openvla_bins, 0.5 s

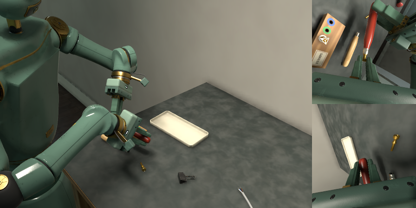R -37 110 1063, 60 33 73, -48 88 1, 21. L -137 46 1118, -13 98 -17, -34 -20 -92, 11. Camera 740, -2 -84 -54

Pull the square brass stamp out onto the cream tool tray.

128 128 128 128 128 128 25 109 118 138 128 128 128 0
